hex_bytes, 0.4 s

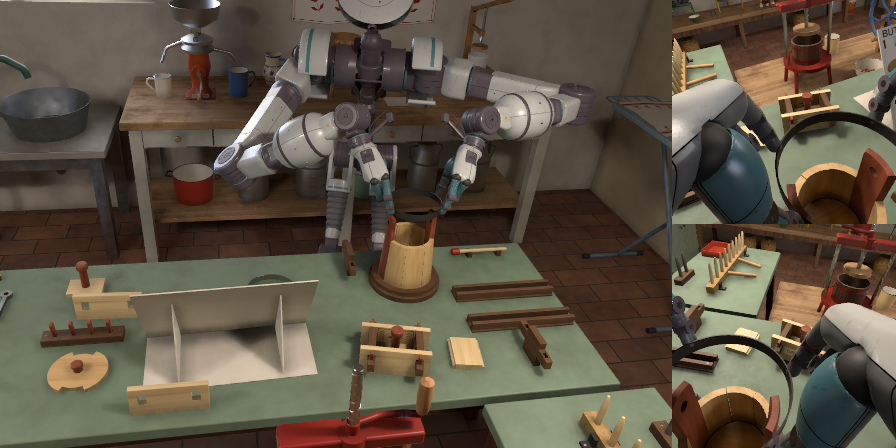R 192 834 1454, 41 91 1, 2 0 -100, 48, tips 13 12 153, 20 105 155, 9 55 83. L 337 832 1463, -42 91 -3, -5 1 100, 47, tips 15 -14 152, 20 -106 154, 9 -56 79. Base. Camera 1121, 3 54 84, 100 -5 0

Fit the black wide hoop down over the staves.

7748039218447CA830BB180A87B7E980C7807EE80080A7EE76980692F7CB8287D6BA77FA80A8027FE7FF802800813855800800800
